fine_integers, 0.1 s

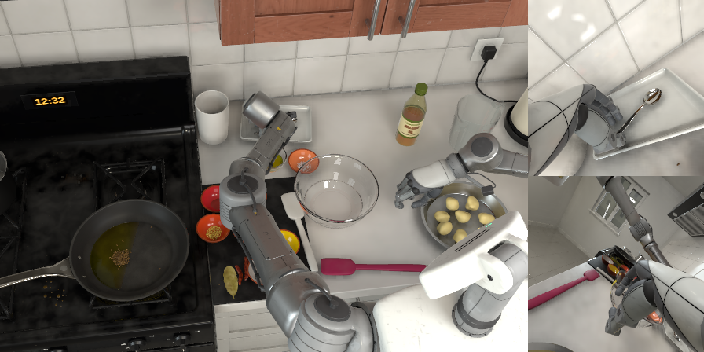R 519 -93 110, -1 33 -94, -13 94 33, 13, tips 16 30 122, 17 72 124, 7 47 80, -11 44 71. L 897 225 28, 3 -4 -100, -100 -2 -3, 24, tips 15 -31 134, 26 -71 135, 7 -71 135, -11 -43 70. Camera -351 432 1433, 60 -11 -79, -14 -99 3
51934,-9328,10999,-2041,30744,5238,1350,1627,2969,12192,1749,7224,12415,705,4654,8014,-1109,4374,7088,89684,22465,2763,22386,-21882,816,2375,1529,-3071,13416,2593,-7066,13547,715,-7066,13527,-1068,-4349,7049

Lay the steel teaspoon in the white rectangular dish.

51924,-9341,11003,-2041,30748,5219,1343,1623,3012,12173,1756,7260,12350,702,4696,7959,-1107,4373,7097,89623,22443,3190,22388,-21881,812,2701,1533,-2893,13416,2592,-7159,13546,715,-7250,13526,-1067,-4345,7122
